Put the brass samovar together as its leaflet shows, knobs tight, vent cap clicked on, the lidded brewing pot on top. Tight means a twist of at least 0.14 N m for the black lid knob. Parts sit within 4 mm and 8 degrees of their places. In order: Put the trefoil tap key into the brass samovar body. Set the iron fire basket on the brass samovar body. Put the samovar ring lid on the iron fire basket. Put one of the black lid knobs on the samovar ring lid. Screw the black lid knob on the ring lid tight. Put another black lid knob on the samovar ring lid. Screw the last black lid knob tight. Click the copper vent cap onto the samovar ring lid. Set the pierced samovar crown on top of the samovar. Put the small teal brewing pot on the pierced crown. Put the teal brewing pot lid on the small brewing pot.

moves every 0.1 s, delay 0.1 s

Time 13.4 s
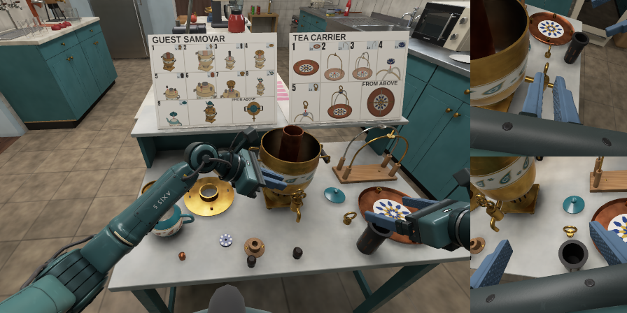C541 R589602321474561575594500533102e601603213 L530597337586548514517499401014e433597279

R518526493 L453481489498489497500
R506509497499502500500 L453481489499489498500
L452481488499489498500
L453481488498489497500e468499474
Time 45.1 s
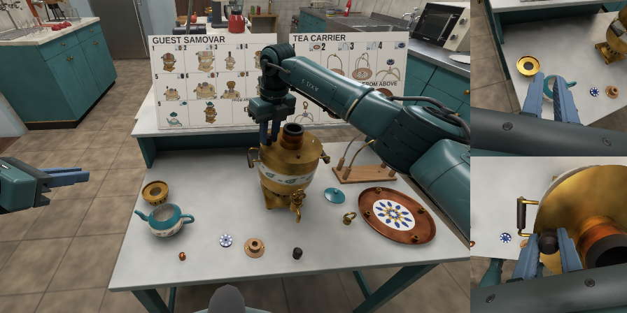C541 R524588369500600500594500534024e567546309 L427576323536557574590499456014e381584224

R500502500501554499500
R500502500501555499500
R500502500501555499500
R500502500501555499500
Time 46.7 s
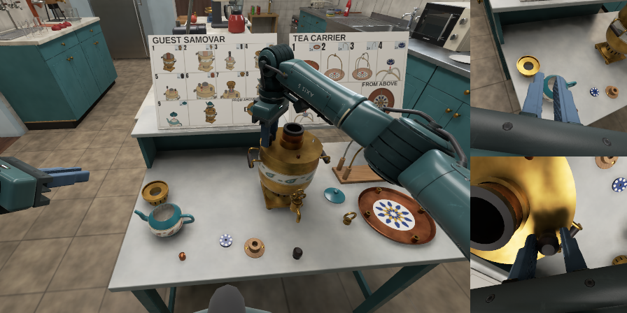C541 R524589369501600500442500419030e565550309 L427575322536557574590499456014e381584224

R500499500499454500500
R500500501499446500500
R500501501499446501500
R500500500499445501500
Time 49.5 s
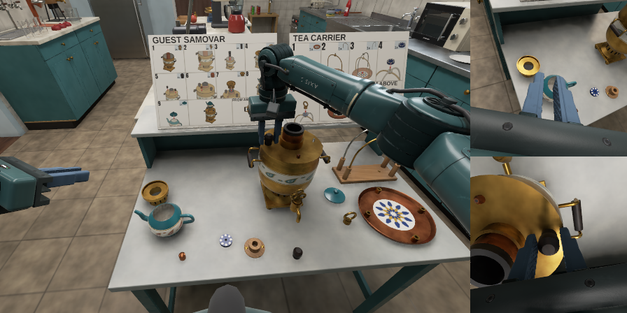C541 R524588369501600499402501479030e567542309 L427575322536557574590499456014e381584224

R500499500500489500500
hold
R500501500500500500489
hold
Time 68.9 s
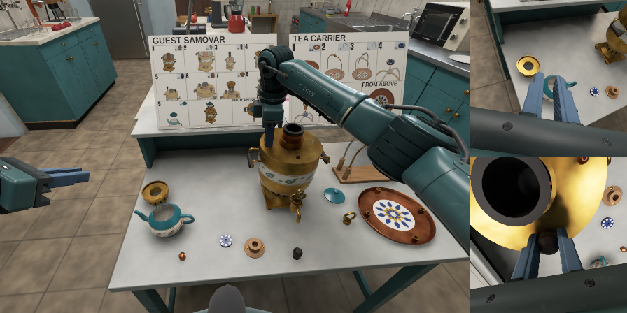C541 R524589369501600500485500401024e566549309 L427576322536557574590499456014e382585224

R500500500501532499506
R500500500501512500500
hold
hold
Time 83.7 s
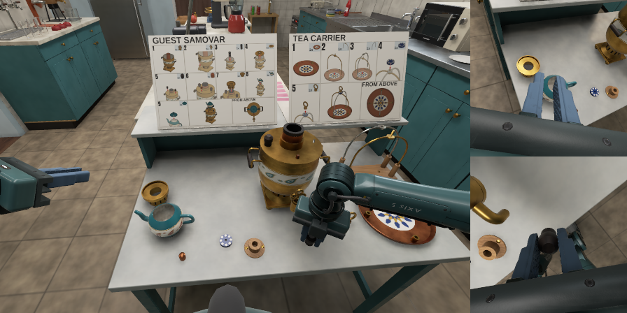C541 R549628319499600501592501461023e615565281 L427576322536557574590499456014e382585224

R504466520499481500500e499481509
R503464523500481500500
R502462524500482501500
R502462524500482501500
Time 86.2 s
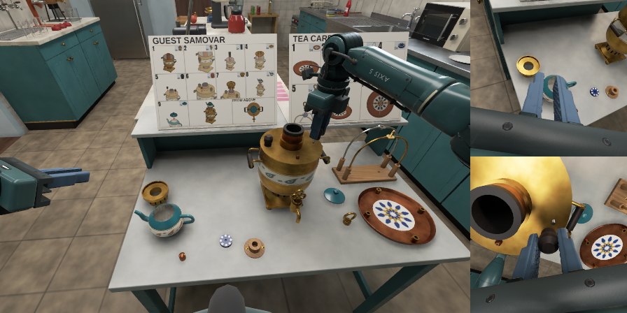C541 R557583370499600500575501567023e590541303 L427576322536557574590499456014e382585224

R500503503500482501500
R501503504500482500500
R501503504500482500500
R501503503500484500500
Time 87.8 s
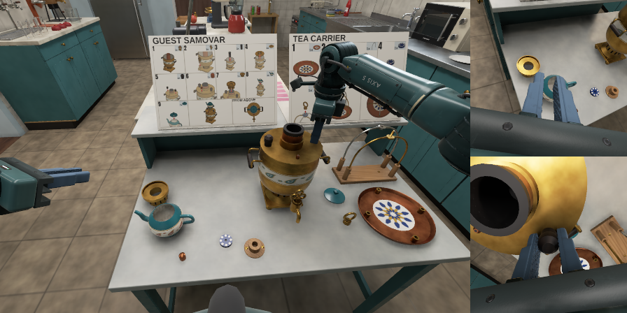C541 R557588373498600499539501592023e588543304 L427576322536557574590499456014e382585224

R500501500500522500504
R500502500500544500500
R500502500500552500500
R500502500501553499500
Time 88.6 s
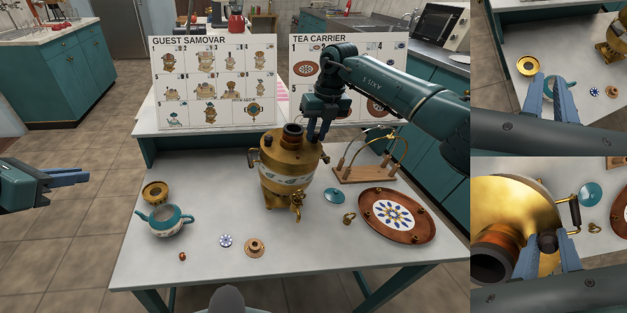C541 R557588373498600501600502495024e588543304 L427576323536557574590499456014e382585224

R501502500500553499500
R501502500501554499500
R501502500501553499500
R501502500500554499500
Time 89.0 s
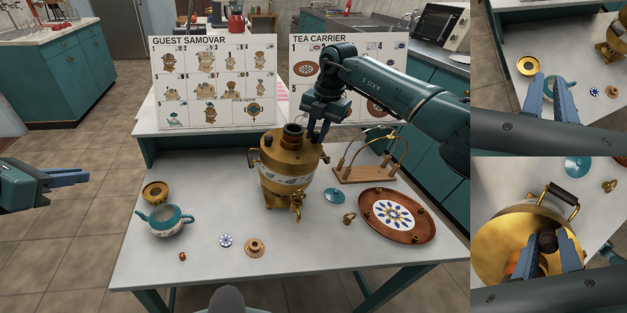C541 R557588373500600502567502426024e588544304 L427576323536557574590499456014e382585224

R501502500500553500500
R501502500500553500500
R501502500500553499500
R501502500500553499500
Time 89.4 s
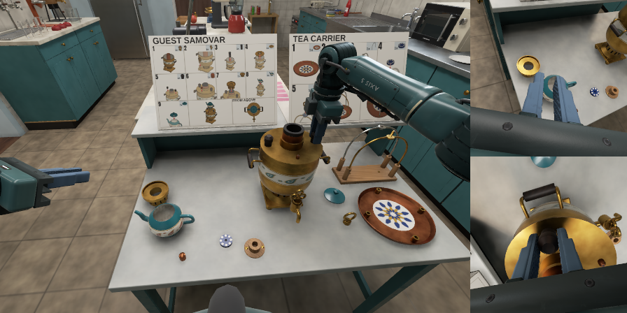C541 R557588373500600501494501400024e588545304 L427576323536557574590499456014e382585224

R501502500500554499500
R501502500501550499510
R501502500501531499506
R500501500500512500500
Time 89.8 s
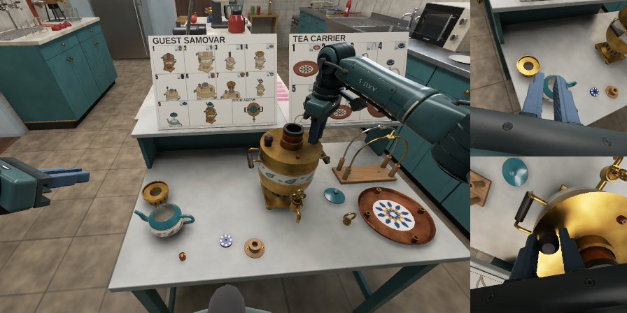C541 R557589373501600500429501430032e587545305 L427576322536557574590499456014e382585224

hold
hold
hold
R501500500500477500500
R500500500500454500500
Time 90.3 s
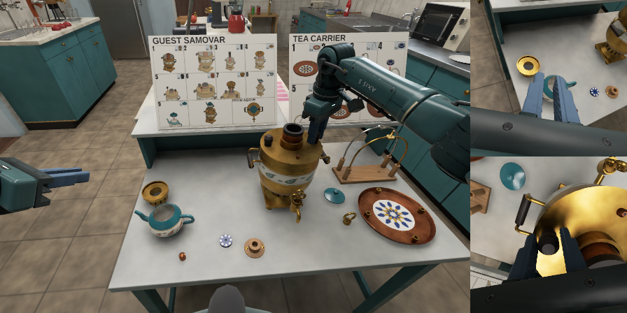C541 R557589373501600500425500433030e586546305 L427576322536557574590499456014e382585224

R500500500500445500500
R500500500499445500500
R500500500499445501500
R500500500499444501500
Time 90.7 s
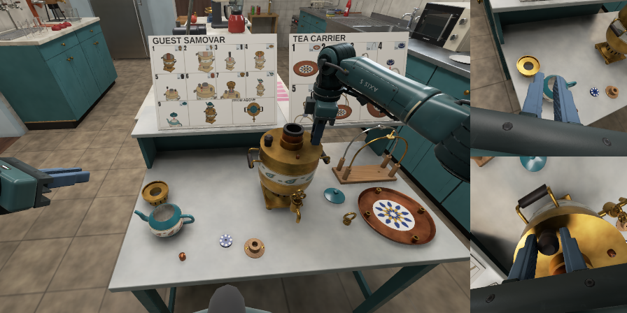C541 R557589373501600501490501401030e587545304 L427576322536557574590499456014e382585224

R500500500500445500500
R500500500500446500500
R500500500500445501500
R500500500499445501500
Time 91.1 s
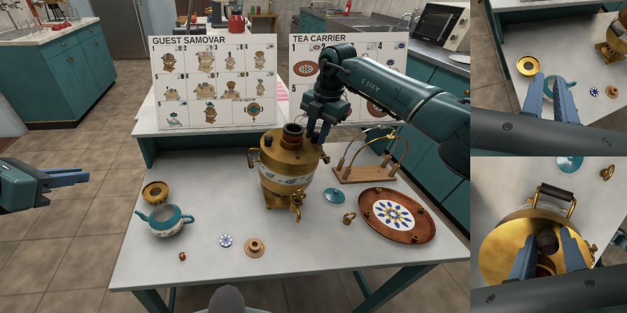C541 R557589373500600501566501425030e588544304 L427576322536557574590499456014e382585224

R500500500499445500500
R499500500500445500500
R500500500500445501500
R500500500500445501500
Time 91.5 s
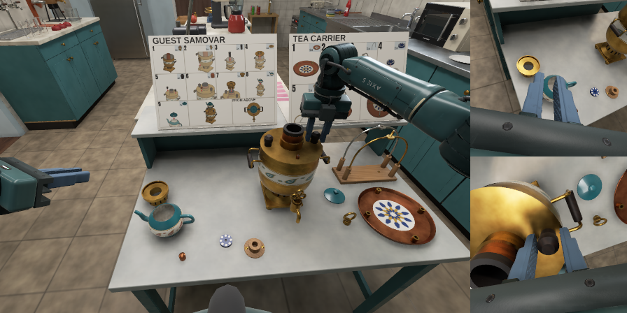C541 R557589373499600501600501498030e588544304 L427576322536557574590499456014e382585224

R500500500500445500500
R500500500499445500500
R500500500499445500500
R500500500500446501500
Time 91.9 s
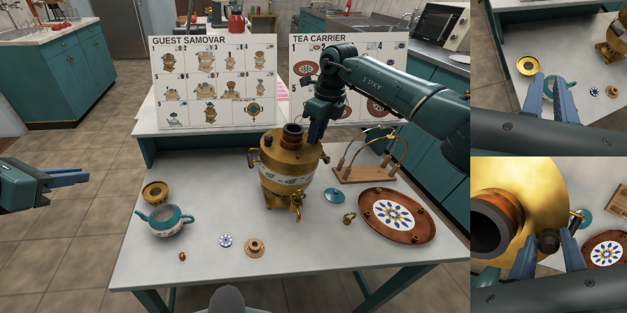C541 R557589373498600500569501572030e588543304 L427576322536557574590499456014e382585224

R500500500500445501500
R500500500499444500500
R500500500499445500500
R500499500500445501500
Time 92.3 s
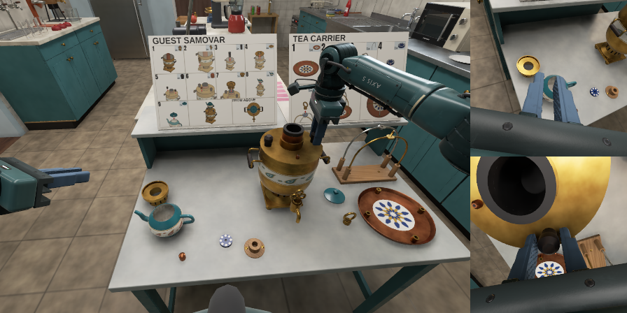C541 R557589373499600499494501600030e587542304 L427576322536557574590499456014e382585224

R501500500500445501500
R501500500499445500500
R500500500499445500500
R499500500500445500500
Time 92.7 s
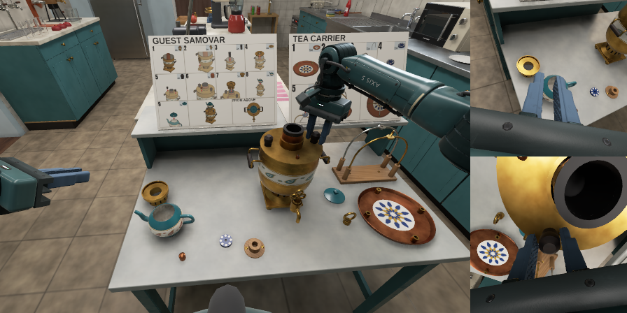C541 R557589373500600498423501564030e587542305 L427576322536557574590499456014e382585224

R500500500500446501500
R501500500499448500500
R500500500499468500500
R499500500500489500500
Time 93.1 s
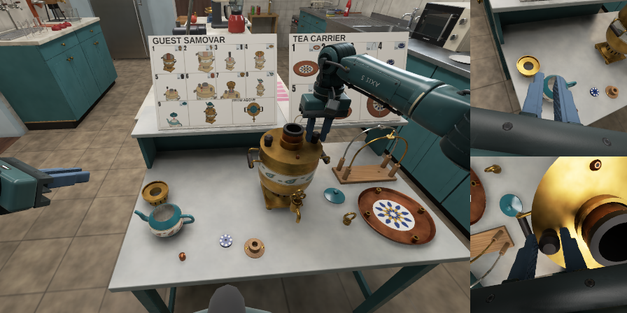C541 R557589373501600499401501488030e587541304 L427576322536557574590499456014e382585224

R500500500
R501500500500500500489
hold
hold
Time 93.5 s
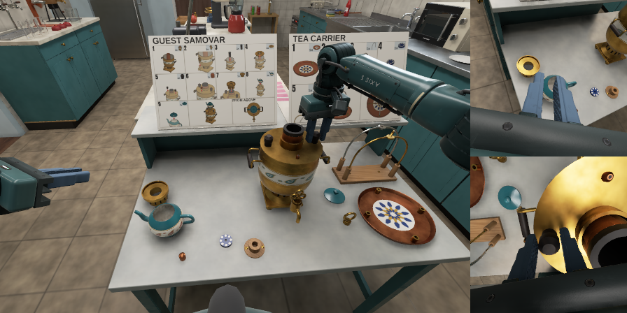C541 R557589373501600499402501478026e587541304 L427576322536557574590499456014e382585224

hold
hold
R500500500500500500493
R500500500500500500504
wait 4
R500500501
R500500503500504500500
R500500503500523500500
R500500501500543499500
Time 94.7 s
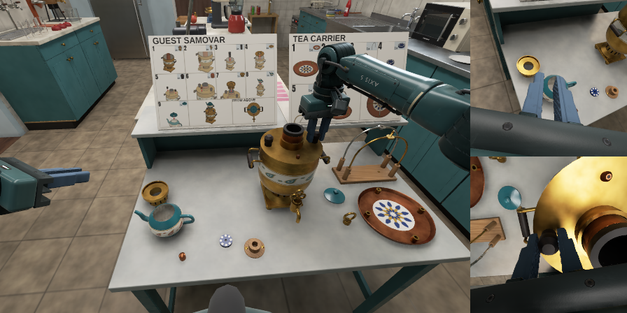C541 R557588373501600499402500480024e587541305 L427576323536557574590499456014e382585224

R500500500501553499500
R500500500501555499500
R500500500501555499500
R500500500500555499500
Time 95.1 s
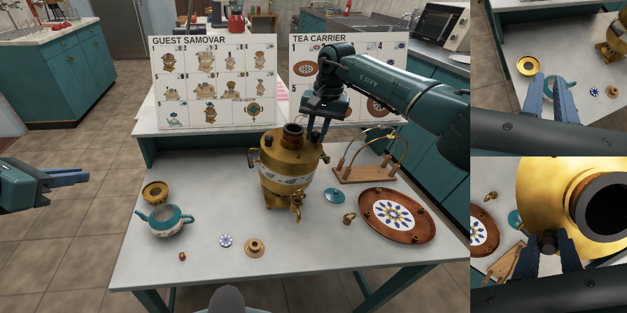C541 R557589373500600499413501550024e586541305 L427576322536557574590499456014e382585224

R500500500500555499500
R500500500500555499500
R500500500500554499500
R500500500501555499500
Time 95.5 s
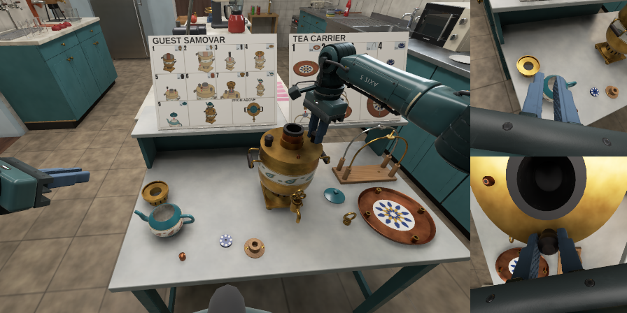C541 R557589374499600498478501598024e586542305 L427576322536557574590499456014e382585224

R500500500501555499500
R500500500501555500500
R500500500501555500500
R500500500500555500500
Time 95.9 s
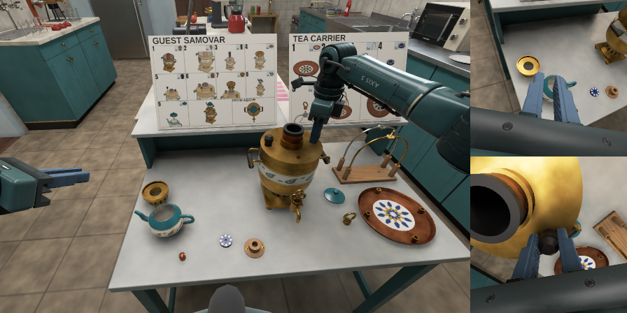C541 R557589374498600500556501583024e587542305 L427576322536557574590499456014e382585224

R500500500500556499500
R499500500500555499500
R499500500501555499500
R500500500501555499500
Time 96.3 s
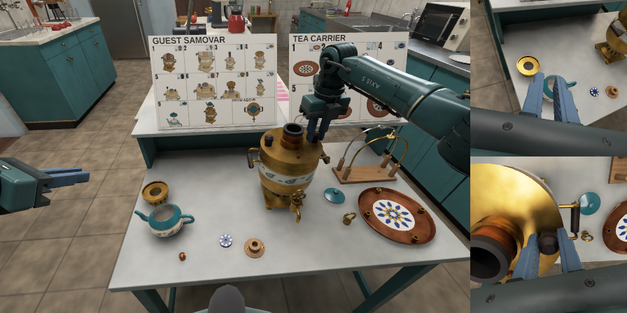C541 R557589374498600500599502515024e587543304 L427576322536557574590499456014e382585224

R500500500501554500500
R500500500500555500500
R500500500500555499500
R500500500501555499500
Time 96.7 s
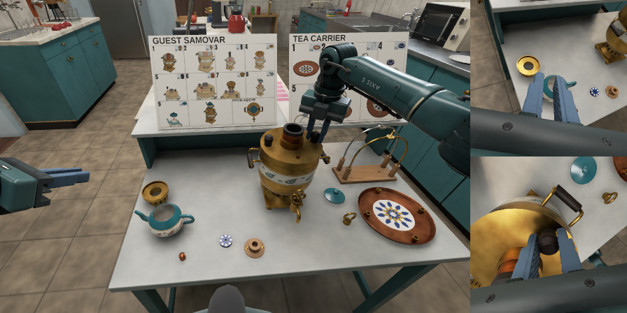C541 R557589374499600501578501438024e588543304 L427576322536557574590499456014e382585224

R500500500501555499500
R500500500500556500500
R500500500500555500500
R500500500501555500500
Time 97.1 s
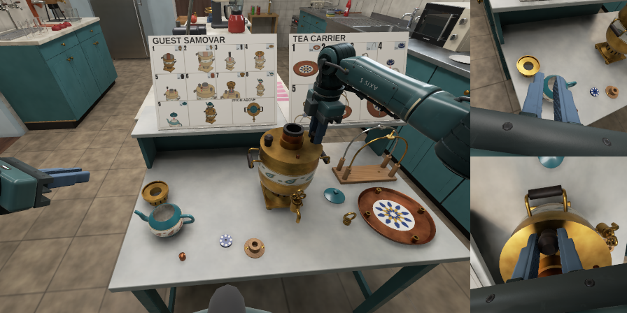C541 R557589374501600501507501400024e587544304 L427576322536557574590499456014e382585224

R500500500501555499500
R500500500500552499510
R500500500501533500506
hold
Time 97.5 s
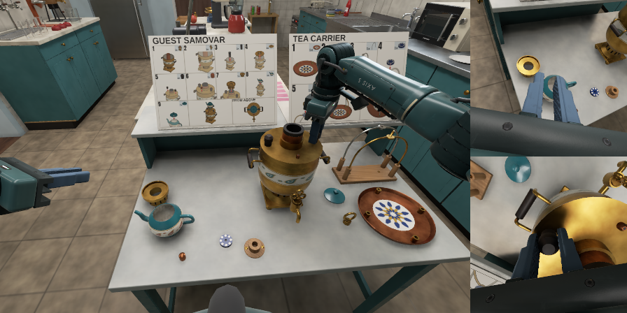C541 R557589374501600499433500426028e586545305 L427576322536557574590499456014e382585224

R500500500500501500500
hold
hold
R500500500500500500500
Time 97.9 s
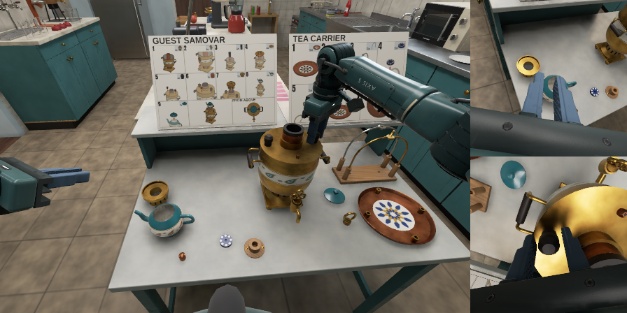C541 R557589374501600500426501433031e586545305 L427576322536557574590499456014e382585224

hold
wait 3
R500500500500477500500
R500500500500454500500
R500500500500446500500
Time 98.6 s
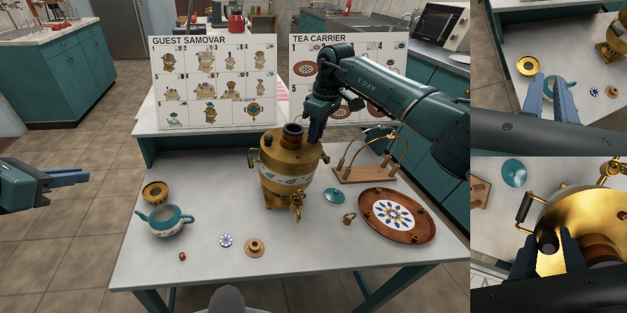C541 R557589373501600500436501423030e586545305 L427576322536557574590499456014e382585224

R500500501499446500500
R500500501499446500500
R500500500499445501500
R501500499500445501500
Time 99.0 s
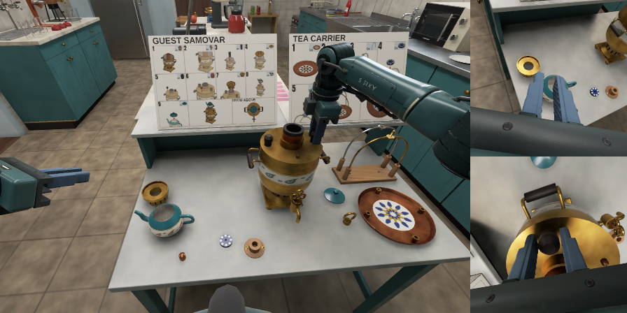C541 R557589374501600501511501401030e587544305 L427576322536557574590499456014e382585224

R500500500500445501500
R500500500500445500500
R499500500500445500500
R500500500499444500500
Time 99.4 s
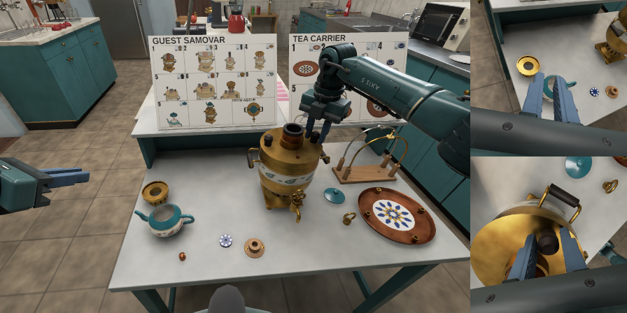C541 R557589374499600501580501440030e588543304 L427576322536557574590499456014e382585224

R500500500499445500500
R499500500500446501500
R500500500500446501500
R500500500499446500500
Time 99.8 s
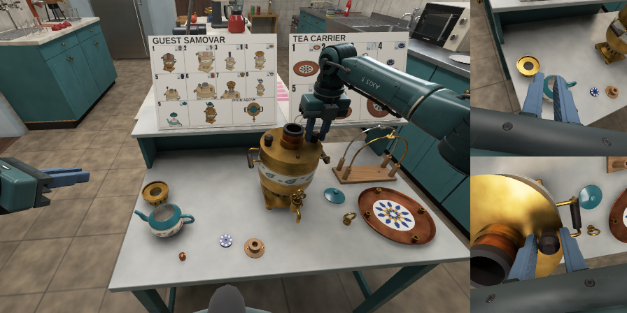C541 R557589374498600501598501519030e588543304 L427576322536557574590499456014e382585224

R500500500499445500500
R500499500500445501500
R501499500500445501500
R500500500500445500500
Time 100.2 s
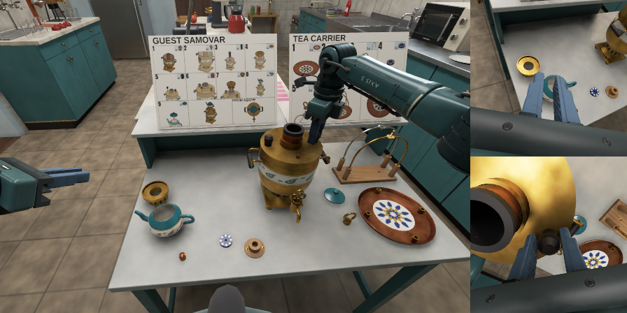C541 R557589373498600499554501584030e587542304 L427576322536557574590499456014e382585224

R500501500499445500500
R500500500499445500500
R500500500499445501500
R500500500500445501500
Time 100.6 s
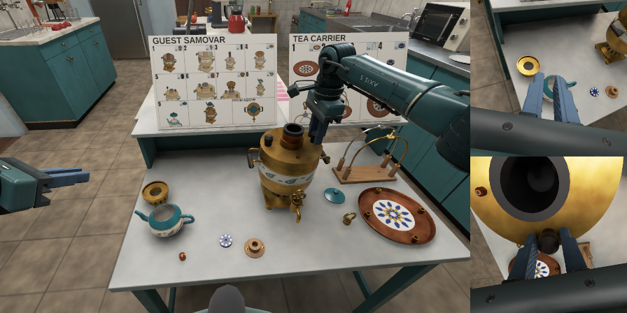C541 R557589374499600498475501597030e586541305 L427576322536557574590499456014e382585224

R500500500500446500500
R500500500500446500500
R500500500499445500500
R501500500499445500500
